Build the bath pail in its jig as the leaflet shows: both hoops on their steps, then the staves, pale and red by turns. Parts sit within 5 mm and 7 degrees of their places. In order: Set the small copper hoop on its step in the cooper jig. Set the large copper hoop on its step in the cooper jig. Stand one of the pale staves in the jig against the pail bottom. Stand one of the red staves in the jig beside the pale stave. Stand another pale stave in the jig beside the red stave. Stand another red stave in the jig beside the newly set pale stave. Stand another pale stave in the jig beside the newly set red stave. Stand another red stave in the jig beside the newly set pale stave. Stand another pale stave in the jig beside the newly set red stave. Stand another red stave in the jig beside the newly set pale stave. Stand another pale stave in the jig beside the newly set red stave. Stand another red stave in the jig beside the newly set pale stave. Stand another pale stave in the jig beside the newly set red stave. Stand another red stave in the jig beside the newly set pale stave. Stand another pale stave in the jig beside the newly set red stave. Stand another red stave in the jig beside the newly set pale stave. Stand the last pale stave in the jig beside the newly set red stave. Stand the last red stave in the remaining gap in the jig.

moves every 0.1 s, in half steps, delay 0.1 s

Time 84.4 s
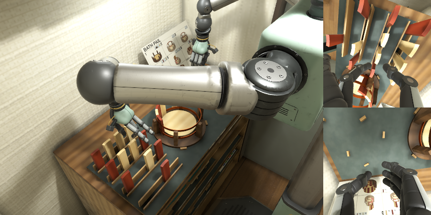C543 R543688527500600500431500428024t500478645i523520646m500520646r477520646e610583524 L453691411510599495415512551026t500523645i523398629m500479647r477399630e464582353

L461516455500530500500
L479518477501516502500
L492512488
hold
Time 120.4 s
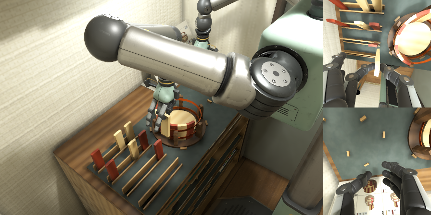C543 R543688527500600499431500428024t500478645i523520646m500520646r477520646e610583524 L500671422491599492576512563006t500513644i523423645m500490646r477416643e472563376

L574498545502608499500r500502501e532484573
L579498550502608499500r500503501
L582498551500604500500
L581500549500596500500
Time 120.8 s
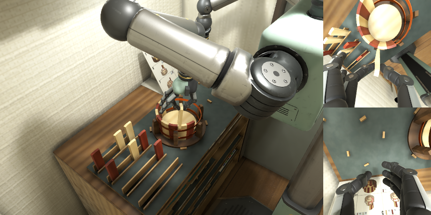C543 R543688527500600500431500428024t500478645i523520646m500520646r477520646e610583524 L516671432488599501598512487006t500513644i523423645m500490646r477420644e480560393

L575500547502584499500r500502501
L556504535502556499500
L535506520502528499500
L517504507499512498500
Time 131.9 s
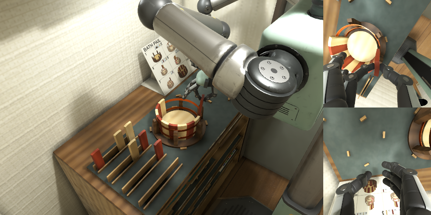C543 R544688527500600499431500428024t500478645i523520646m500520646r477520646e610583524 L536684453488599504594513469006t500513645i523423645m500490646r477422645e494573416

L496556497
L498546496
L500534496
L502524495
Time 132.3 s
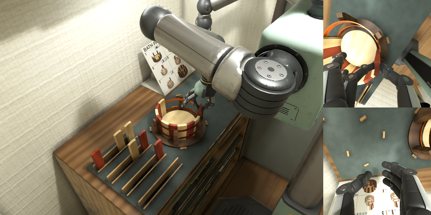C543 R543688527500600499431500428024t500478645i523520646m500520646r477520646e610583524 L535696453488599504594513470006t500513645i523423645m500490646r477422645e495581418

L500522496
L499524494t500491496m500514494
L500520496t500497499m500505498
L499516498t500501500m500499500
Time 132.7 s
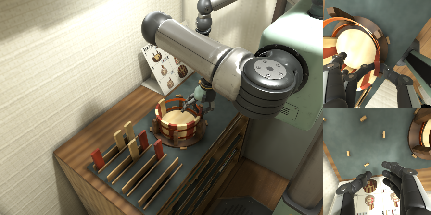C543 R543688527500600499431500428024t500478645i523520646m500520646r477520646e610583524 L535702453488599504594513470006t500513645i523423645m500489646r477422645e495584419

hold
L500502496t500501500
Lt500501500m500500499
Lt500503500m500498500
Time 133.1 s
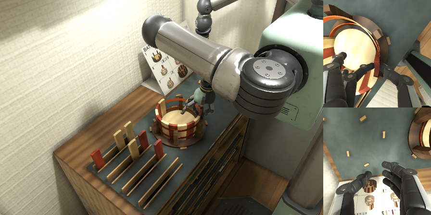C543 R543688527500600499431500428024t500478645i523520646m500520646r477520646e610583524 L535703453488599504594513470009t500514645i523423645m500487647r477422645e495585419

Lt500508500i500492496m500493500r500492496
Lt500508500i500486492m500491500r500486492
L501496497t500506500i500486492m500494500r500486492
L503476496i500487492r500487491
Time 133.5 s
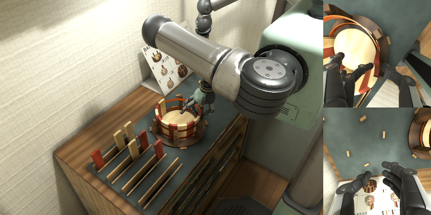C543 R543688527500600499431500428024t500478645i523520646m500520646r477520646e610583524 L535703453488599504594513470023t500521645i523414640m500481646r477413640e495585419

L499452494500496500500t500501500i500490493r500488491
L468442480500468500500i500491494
L431444465500436500500i500493495r500494495
L407466453499412498500
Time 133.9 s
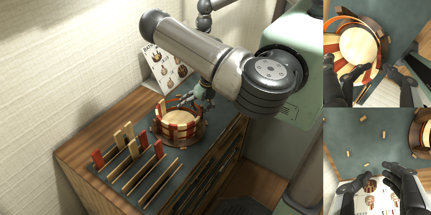C543 R544688527500600499431499428024t500478645i523520646m500520646r477520646e610583524 L530694450487599502598513486026t500523645i523400632m500480646r477400631e489578412

L393488449499396498500
L393498449500390500500i500499499e442508420
L402500453500390500500e453506425
L408498455498390501500e458514425
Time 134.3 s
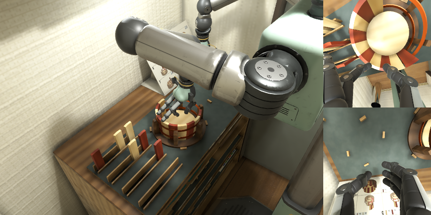C543 R543688527500600500431500428024t500478645i523520646m500520646r477520646e610583524 L508691440490599493580512559026t500523645i523399630m500480646r477398629e475579395

L408498455498390501500e459518420
L408500455500390500500e467516421
L402500453500388500500
L397498451500390500500
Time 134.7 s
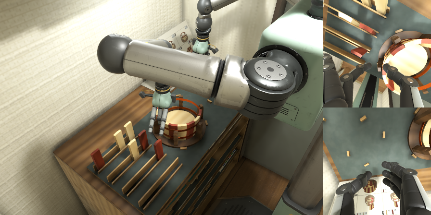C543 R544688527500600499431500428024t500478645i523520646m500520646r477520646e610583524 L487691431499599488509512599026t500523645i523399630m500480646r477398629e467582376

L395500448500392500500
L401506451501406502500
L408510455501420502500
L438514466501448502500
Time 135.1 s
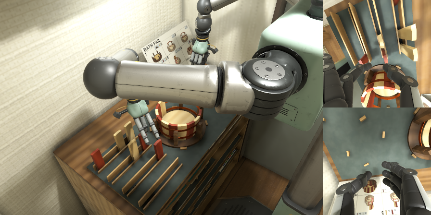C543 R543688526500600500431500428024t500478645i523520646m500520646r477520646e610583524 L464692421508599491437512577026t500523645i523399630m500480646r477398629e464587360

L468518480501474502500
L487512493500490500500
L497504499
hold
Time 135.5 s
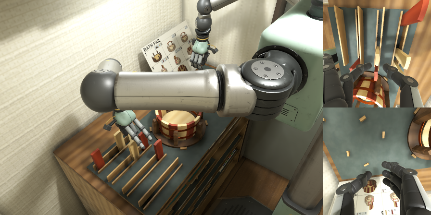C543 R543688526500600500431500428024t500478645i523520646m500520646r477520646e610583524 L457695417510599493424512563026t500523645i523399630m500480646r477398629e464589357

hold
L504498498
hold
L504506498
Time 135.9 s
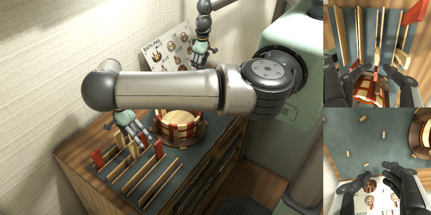C543 R543688527500600500431500428024t500478645i523520646m500520646r477520646e610583524 L457695417510599493424512564026t500523645i523399630m500480646r477398629e464589357

L504520498
L505534497498498501500t500497500m500503500
L507540496t500495500m500505500
L507536496t500495500e503516514
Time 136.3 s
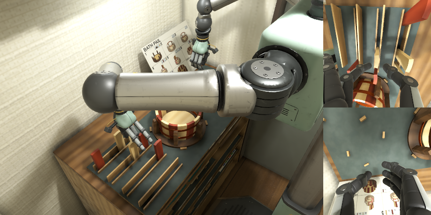C543 R543688527500600500431500428024t500478645i523520646m500520646r477520646e610583524 L458701417510599492423512563023t500522645i523399630m500481646r477398629e464592359

L504528496t500495500m500505500e502512513
L504514498t500495500m500505500e502510508
Lt500495500m500505500e501506506
Lt500495500m500505500
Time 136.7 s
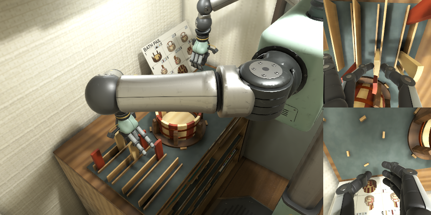C543 R543687527500600500431500428024t500478645i523520646m500520646r477520646e610583524 L458706417509599492423512563012t500516645i523399630m500487647r477398629e464594360

Lt500495500m500505500
L502500499t500498499i500499499m500504498
Lt500493497i500501501m500511495r500504504
L502494499t500489495i500505504m500518491r500506505
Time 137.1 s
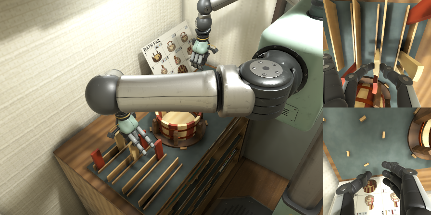C543 R543688527500600500431500428024t500478645i523520646m500520646r477520646e610583524 L458706417509599492423512563008t500514645i523399631m500488647r477398629e464594360

L502480499t500488494i500507506m500519491r500506505
L500460500t500487494i500507506m500519491r500506505
L498440501i500506505r500506505
L496418502502508499500t500488495i500505504r500507505
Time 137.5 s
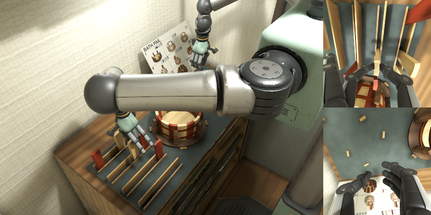C543 R543688527500600500431500428024t500478645i523520646m500520646r477520646e610583524 L458700417509599493423512563006t500512644i523406636m500489646r477404635e464590358

L496396504500524500500i500504502
L509390513500542500500e506422512
L537400528500560500500r500504502e512416532
L568424542498572501500r500505503e515436551
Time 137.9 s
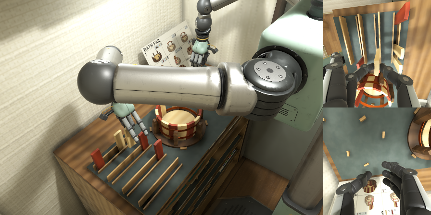C543 R543688526500600500431500428024t500478645i523520646m500520646r477520646e610583524 L459678419507599492440511579006t500512645i523414642m500489646r477411640e465575359

L594458553497580499500e515462571
L608486560497586499500i500496497r500505503e518480585
L612496562500590500500e524484593
L611498560500592500500e533482596
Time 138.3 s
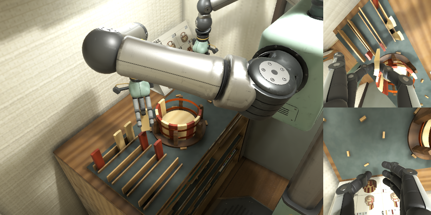C543 R543688527500600500431500428024t500478645i523520646m500520646r477520646e610583524 L480671431500599488499512599006t500512645i523416643m500489646r477416643e470568376

L610500559500592500500e540482596
L613498560499594498500e547484597
L613498560501592497500e554486594
L609498557502586499500
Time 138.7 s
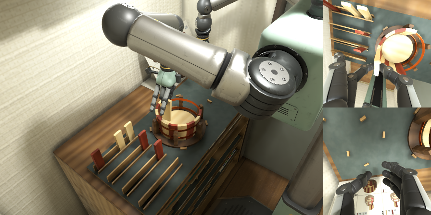C543 R543688527500600500431500428024t500478645i523520646m500520646r477520646e610583524 L504671444492599490565513575006t500512645i523416643m500489646r477418644e480564397

L609498557502580499500
L607498556502572499500
L597500550500560500500
L578502539500544500500
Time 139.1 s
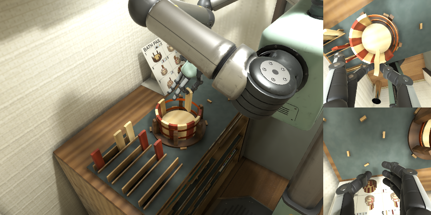C543 R544688527500600499431500428024t500478645i523520646m500520646r477520646e610583524 L528671457488599496596512527006t500512645i523416643m500489646r477418644e495562414

L554504527502526499500
L529504512502512499500
L510502502
hold
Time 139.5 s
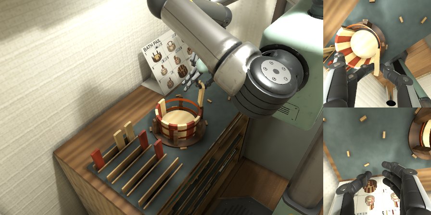C543 R544688527500600499431500428024t500478645i523520646m500520646r477520646e610583524 L538672463488599498599513509006t500512645i523416643m500489646r477418644e501563419

hold
hold
L501516497501504502500
L501534497502506504500
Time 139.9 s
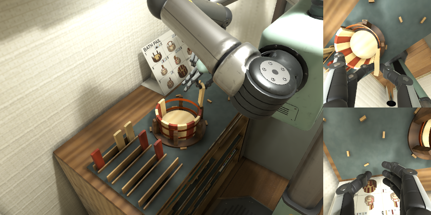C543 R543688527500600499431500428024t500478645i523520646m500520646r477520646e610583524 L538672463488599499599512509006t500512645i523416643m500489646r477418644e501564420

L496550497502504504500
L494558496
L494562496
L494562496
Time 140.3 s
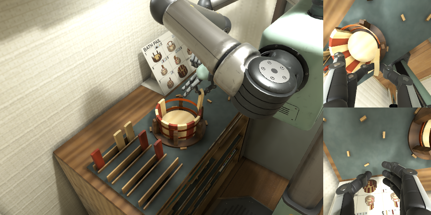C543 R544688527500600499431500428024t500478645i523520646m500520646r477520646e610583524 L537684463486599499599514506006t500512645i523416643m500489646r477418644e502572423

L496558496
L499548494
L502534495
L502524495e499530503
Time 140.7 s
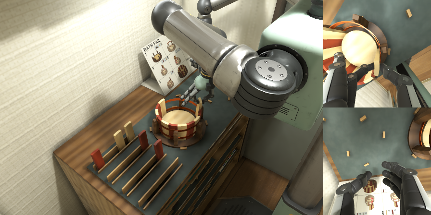C543 R543688527500600499431500428024t500478645i523520646m500520646r477520646e610583524 L536696463486599499599514506006t500512645i523416643m500489646r477418644e503580425

L500522496e496532500
L499522494t500491497i500496497m500515494e495532498
L499520494t500497499i500499499m500505498e497526499
L500518496t500501500i500499500m500499500
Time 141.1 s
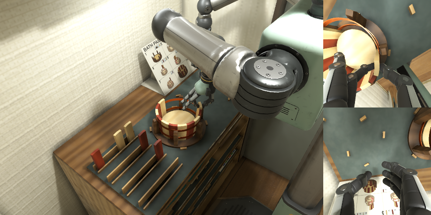C543 R543688527500600499431500428024t500478645i523520646m500520646r477520646e610583524 L536702462486599500599514507006t500513645i523417644m500489646r477418644e502586424

hold
Lt500501500
L500498496500500500500t500501500m500500499
Lt500503500i500496498m500497500r500496498
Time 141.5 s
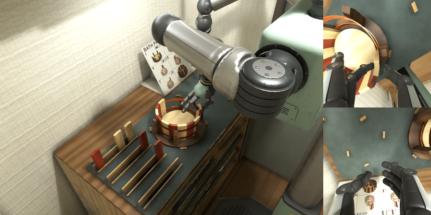C543 R544688527500600499431500428024t500478645i523520646m500520646r477520646e610583524 L536704462486599500599514507010t500514645i523416643m500487647r477418644e502587424

Lt500508500i500492495m500493500r500491494
Lt500508500i500491494m500492500r500489493
Li500488491r500489493
Lt500503500i500491493m500497500r500489491
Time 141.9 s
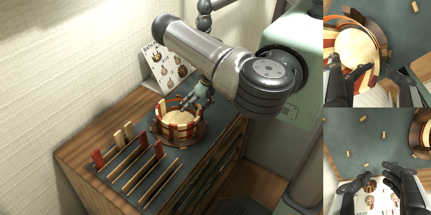C543 R543688527500600499431500428024t500478645i523520646m500520646r477520646e610583524 L536704462486599500599514507024t500522645i523407637m500480646r477407637e502587424

L503488496i500496496r500492494
L504464498i500496497r500493494
L490446485500484500500i500493494r500493494
L460442457500448500500i500492493r500496496
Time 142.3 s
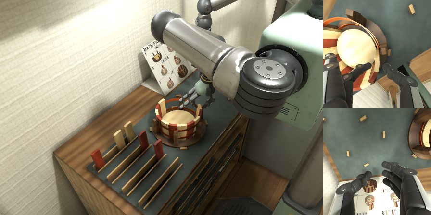C543 R544688527500600499431500428024t500478645i523520646m500520646r477520646e610583524 L536697461486599499598514511026t500523645i523402634m500479646r477399631e500583423

L434454437499418498500i500496496
L421476428501400497500i500498498
L420494426501394497500i500497497
L424500429499390498500i500497498
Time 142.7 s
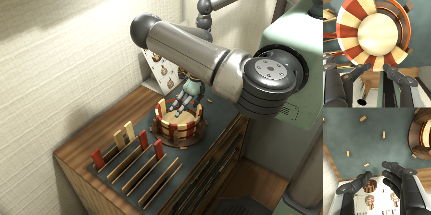C543 R543688527500600499431500428024t500478645i523520646m500520646r477520646e610583524 L520691447491599491567512573026t500523645i523400632m500479646r477398629e483582407

L427500431500388500500i500496496e440504412
L430498432500392500500i500498498e451488413
L427498431500392500500e451494399
L423498427500388500500e452510383
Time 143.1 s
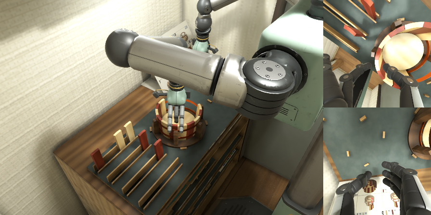C543 R544688527500600499431500428024t500478645i523520646m500520646r477520646e610583524 L503691433501599488491512599026t500523645i523397629m500479646r477398629e471582386

L421502423500394500500e460516377
L425508426500410500500e475516387
L437514438500428500500e485516409
L461518462501458502500
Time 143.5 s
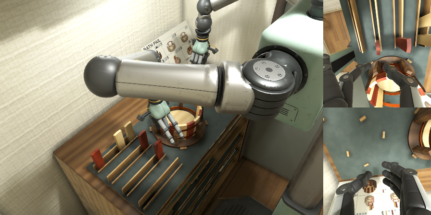C543 R543688526500600500431500428024t500478645i523520646m500520646r477520646e610583524 L487693417509599492429512569026t500523645i523397629m500479646r477398629e464585361

L482518482501482502500
hold
hold
hold
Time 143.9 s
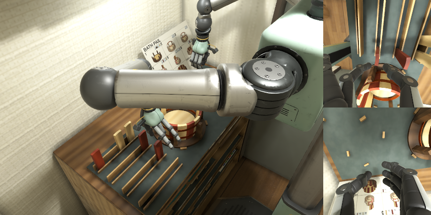C543 R543688527500600499431500428024t500478645i523520646m500520646r477520646e610583524 L484695416509599493424511563026t500523645i523397629m500479646r477398629e464587357

L501500497500500500500
L503506496
L505522497500498500500
L505536497t500496500m500503500
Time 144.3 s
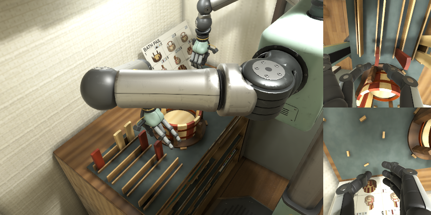C543 R543688526500600500431500428024t500478645i523520646m500520646r477520646e610583524 L485697415509599493423511563026t500523645i523397629m500479646r477398629e464588358

L505542497t500495500m500504500
L505536497500500500500t500495500m500505500
L504526496t500495500m500505500
L504516496t500495500m500505500
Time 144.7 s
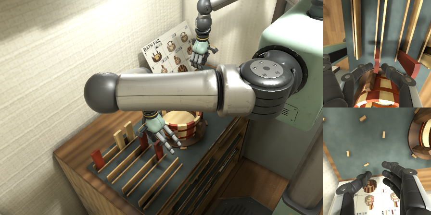C543 R543688527500600499431500428024t500478645i523520646m500520646r477520646e610583524 L485705415510599493423512563016t500518645i523397629m500484646r477398629e464593360

Lt500495500m500505500
Lt500495500m500505500
Lt500495500m500505500
Lt500497499m500504499
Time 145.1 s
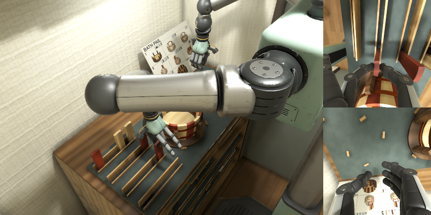C543 R543688527500600500431500428024t500478645i523520646m500520646r477520646e610583524 L486706415509599493423512563008t500513646i523397629m500488647r477398629e464594360

Lt500493497i500504503m500511495r500503503
L501494497t500489494i500506505m500518491r500506505
L500482500t500488494i500506505m500519490r500506505
L498464501t500487494i500506505m500520491r500506505
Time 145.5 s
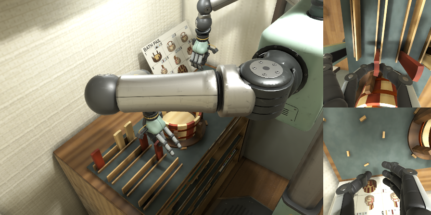C543 R543688527500600500431500428024t500478645i523520646m500520646r477520646e610583524 L485705415509599493423512563006t500512645i523402633m500489646r477402633e464593359

L498446501i500506505m500519491r500506505
L499424503500506500500i500507505r500507505e499452494
L500404504500520500500i500507504r500507505
L510396520500538500500i500507504r500507504
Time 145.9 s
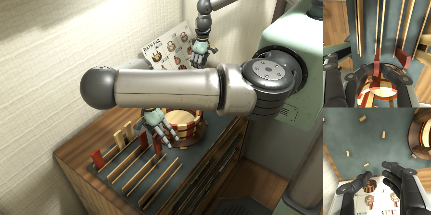C543 R543688527500600500431500428024t500478645i523520646m500520646r477520646e610583524 L485689416509599493427511568005t500512645i523410639m500489646r477409639e464583357

L531404543497556499500i500507504r500507504e512432555
L550422564497572499500i500507504e525424597
L567450580498582501500i500507503r500506503e534438617
L576472589500586500500e543464626
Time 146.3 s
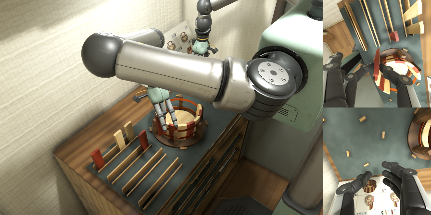C543 R543687527500600500431500428024t500478645i523520646m500520646r477520646e610583524 L494672428504599489471512595005t500512645i523419644m500489646r477417643e469568374

L582488591500590500500i500504502r500504502e552480626
L583496588500592500500i500502501r500504502e561484621
L581498585500590500500
L582498586502588499500
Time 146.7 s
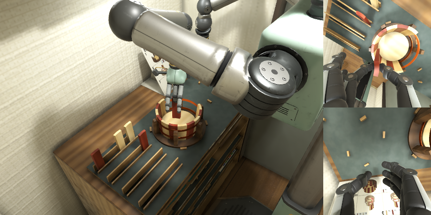C543 R543688527500600499431500428024t500478645i523520646m500520646r477520646e610583524 L512671449495599488538513591005t500512645i523422645m500489646r477421645e483564401

L582498586502584499500
L578498584502574499500
L569498575502560499500
L554502558503544501500
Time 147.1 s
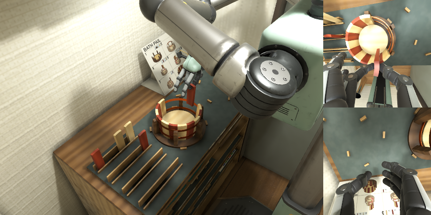C543 R544688527500600499431500428024t500478645i523520646m500520646r477520646e610583524 L529671467490599492581512557005t500512645i523422645m500489646r477422645e500563418

L534506537503526501500
L518506518502510499500
hold
L501498497502500499500
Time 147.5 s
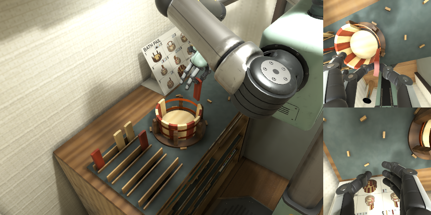C543 R543688527500600499431500428024t500478645i523520646m500520646r477520646e610583524 L535672473490599494588512547005t500512645i523422645m500489646r477422645e506564423

hold
hold
L502516499499502503500
L502536499497502504500
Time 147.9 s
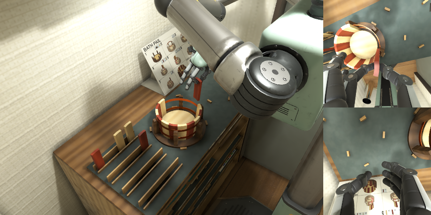C543 R543688527500600499431500428024t500478645i523520646m500520646r477520646e610583524 L535673473489599494588512546005t500512645i523422645m500489646r477422645e506565423

L500552496
L495558494
L492562493
L494564492
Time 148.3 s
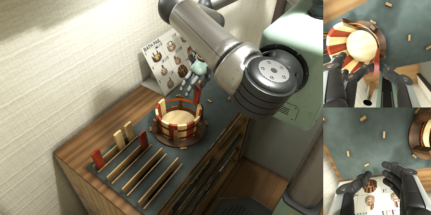C543 R543688527500600499431500428024t500478645i523520646m500520646r477520646e610583524 L534686473488599493588514546005t500512645i523422645m500489646r477422645e507573426

L498556492
L500546496e498548505
L503536496e495548503
L503524496e496540500
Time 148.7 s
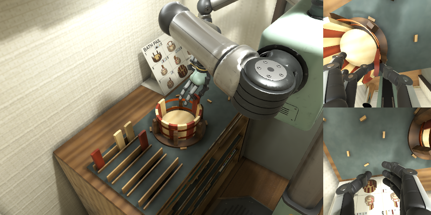C543 R544688527500600499431500428024t500478645i523520646m500520646r477520646e610583524 L534697473488599493588514546005t500512645i523422645m500489646r477422645e507583428

L500522496
L499524494t500490496m500515494
L500520496t500497499m500505498
L500516496t500501500m500499500e498524501
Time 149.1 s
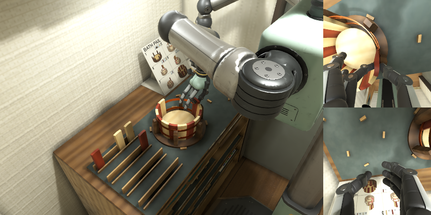C543 R543688527500600499431500428024t500478645i523520646m500520646r477520646e610583524 L533703472488599493588514546006t500512645i523422645m500489646r477422645e507588428

L500508496
Lt500501500
Lt500501500m500500499
Lt500503500m500498500
Lt500508500i500492496m500493500r500492496
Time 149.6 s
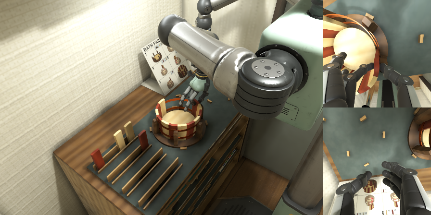C543 R543688527500600499431500428024t500478645i523520646m500520646r477520646e610583524 L533704472488599493588513546010t500514645i523422645m500487646r477422645e506590427

Lt500508500i500484491m500492500r500486492
L501496497i500483490m500494500r500483489
L501478497i500484490r500485489
L500456496i500490493r500489492
